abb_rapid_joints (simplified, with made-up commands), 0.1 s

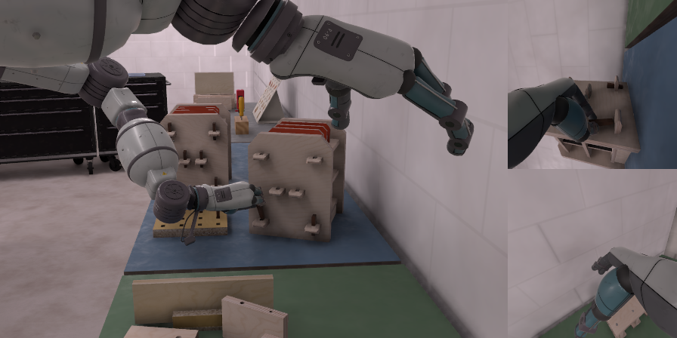R joints 118 61 -105 85 67 -40 97, 905 -434 456, 48 51 -72, 73 -69 0, 119, tips 21 -14 152, 34 129 154, 9 130 155. L joints 85 42 -115 93 -21 -84 71, 802 329 104, 53 76 -37, -82 36 -45, 0, tips 21 -45 152, 25 -68 155, 9 -56 79. Torso joints 541. Base. Camera 704 -1005 565, 7 96 -26, 100 -7 -1
T_ROB_R: MoveAbsJ [117.5,61.1,-105.0,84.8,66.5,-39.8,96.6], v10, fine, tool0;
T_ROB_R: g_MoveTo 119.0;
T_ROB_R: Set_thumb [21.2,-13.8,151.8];
T_ROB_R: Set_index [33.6,129.0,154.0];
T_ROB_R: Set_middle [9.0,130.0,154.6];
T_ROB_L: MoveAbsJ [84.6,41.6,-115.0,92.9,-21.4,-83.9,71.0], v10, fine, tool0;
T_ROB_L: g_MoveTo 0.0;
T_ROB_L: Set_thumb [20.9,-44.9,152.5];
T_ROB_L: Set_index [24.8,-68.4,154.6];
T_ROB_L: Set_middle [8.8,-55.9,78.6];
Set_torso [540.8];
Set_base [0.0,0.0,0.0];

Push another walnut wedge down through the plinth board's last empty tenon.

T_ROB_R: Set_thumb [21.2,-13.7,152.1];
T_ROB_R: Set_index [33.6,129.6,154.0];
T_ROB_R: Set_middle [8.9,130.2,154.6];
T_ROB_L: MoveAbsJ [84.1,41.5,-115.1,92.4,-22.3,-84.4,71.3], v30, fine, tool0;
T_ROB_L: g_MoveTo 0.6;
T_ROB_L: Set_thumb [24.7,-61.8,146.4];
T_ROB_L: Set_index [27.6,-51.8,148.5];
T_ROB_L: Set_middle [8.8,-55.9,78.5];
Set_base [0.0,0.2,0.0];
